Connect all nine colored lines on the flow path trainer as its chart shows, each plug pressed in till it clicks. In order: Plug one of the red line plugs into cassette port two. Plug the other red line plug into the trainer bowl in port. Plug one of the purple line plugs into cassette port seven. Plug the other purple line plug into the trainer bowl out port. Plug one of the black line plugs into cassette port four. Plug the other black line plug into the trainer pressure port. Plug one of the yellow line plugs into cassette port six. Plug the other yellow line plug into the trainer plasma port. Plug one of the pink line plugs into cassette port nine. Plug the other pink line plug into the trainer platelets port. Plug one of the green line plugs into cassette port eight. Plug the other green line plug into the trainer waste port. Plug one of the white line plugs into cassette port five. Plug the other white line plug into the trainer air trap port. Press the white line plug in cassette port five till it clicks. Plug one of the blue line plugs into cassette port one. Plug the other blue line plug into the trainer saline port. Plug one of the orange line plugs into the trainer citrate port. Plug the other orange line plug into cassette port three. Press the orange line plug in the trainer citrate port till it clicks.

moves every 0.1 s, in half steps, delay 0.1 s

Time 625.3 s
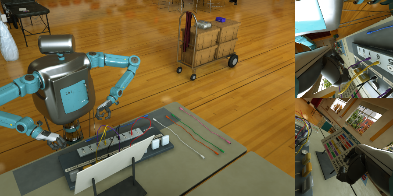C532 R388740501536593490589463475010t517530606i518565608m507544574e280692529 L429760594515554417599500517009t517470607i518436608m507456574e476701694

L527418480509486509500e501418490
L532432494513480515500e496420500
Re500500500 L539452507515476519500e491424511
Re498500500 L546472525517474521500e489478547
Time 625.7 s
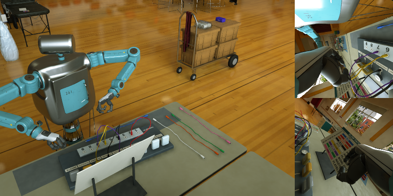C532 R388740501536593490589462475010t517530606i518565608m507544574e280692529 L435744591518560422596505526009t517470607i518436608m507456574e477683692

L553484538517474521500t500502500i500498500e489524575
L554492554520474523500t500504500i500496500e484530583
L554492556520472523500
L552494559519472521500
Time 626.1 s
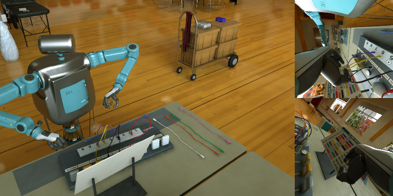C532 R388740501536593490589462475010t517530606i518565608m507544574e280692529 L444741598522571433589514543011t517471607i518435608m507456574e474683705

L550496561519472521500
L549496565519472521500
L545494569520470523500
L539494572520470523500
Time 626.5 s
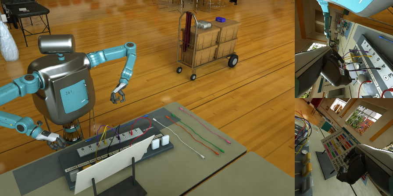C532 R388740501536593490589462475010t517530606i518565608m507544574e280692529 L456740613521584450574520565015t517474607i518432608m507456574e467686720

L535496572521472521500
L529496574521472521500
L525496576519472521500
L519496577519472521500
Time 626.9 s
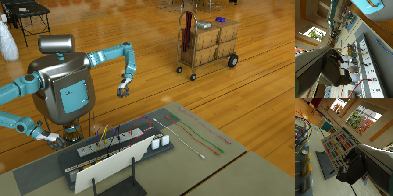C532 R388740501536593490589462475010t517530606i518565608m507544574e280692529 L463739629516593467555520581015t517474607i518432608m507456574e458690733

L515496577522472523500e453530541
L513496575522472523500e456532535
L513496573519472521500
L511498571519472521500
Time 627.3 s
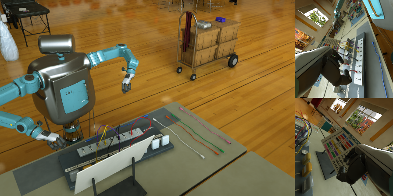C532 R388740501536593490589462475010t517530606i518565608m507544574e280692529 L466738644507598481536516592015t517474607i518432608m507456574e448697742

L511498569521472521500
L509498568521472521500
L507498566519474521500
L504498556515480517500
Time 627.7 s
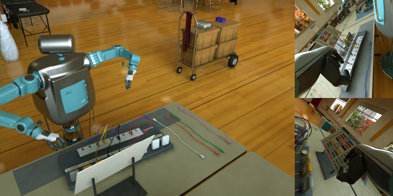C532 R388740501536593490589462475010t517530606i518565608m507544574e280692529 L467738662492600496512505599015t517474607i518432608m507456574e440700747

L501498542511484511500
L500498522509490507500
Le502506498
hold
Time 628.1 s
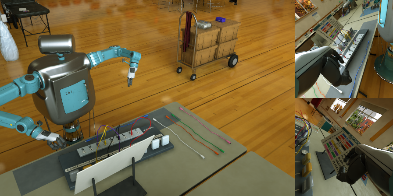C532 R388740501536593490589462475010t517530606i518565608m507544574e280692529 L467737671483599502500498600015t517474607i518432608m507456574e436702749

hold
hold
B499503498
B497508494
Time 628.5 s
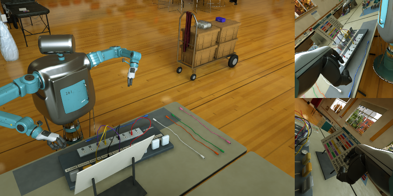C532 R388740501536593490589463475010t517530606i518565608m507544574e280692529 L467737671482598504500496600015t517474607i518432608m507456574e436702749

B496514489
B494520484
B492527479
B490532475
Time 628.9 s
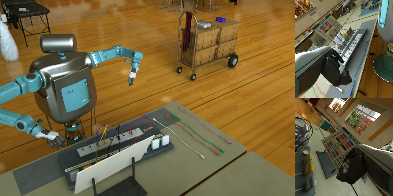C532 R386740505536593489589462473010t517530606i518565608m507544574e279692537 L470737673482598504503496600015t517474607i518432608m507456574e442702752

B489537471
B487542467
B486547463
B485552459
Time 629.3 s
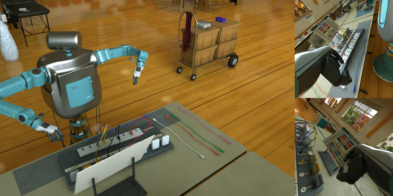C532 R380740518535593486586462465010t517530606i518565608m507544574e277692559 L479737678483598506512496599015t517474607i518432608m507456574e458702759

B485556456
B484559454
B483562451
B482565449
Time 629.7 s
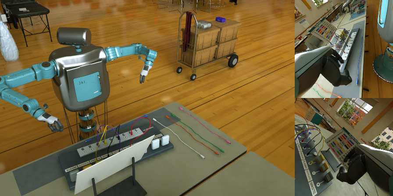C532 R375740535533593482581462455010t517530606i518565608m507544574e277692592 L492737683484598508523496597015t517474607i518432608m507456574e483702767

B481567447
B481568446
B481570446
B481570446
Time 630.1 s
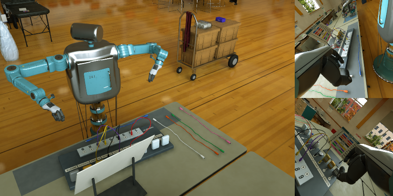C532 R371740560530593477573462443010t517530606i518565608m507544574e284692632 L509737688485598510538496593015t517474607i518432608m507456574e515702772

B481570445
B481570445
B481569446
B482566448
